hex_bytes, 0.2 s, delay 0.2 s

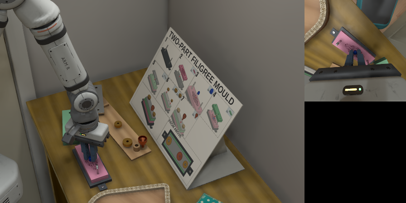R -180 1049 1003, 1 100 0, -94 0 34, 12. Base. Camera 1093, 0 65 76, 100 0 0

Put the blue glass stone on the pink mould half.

7FE7FE7FB800800800EBD800800800
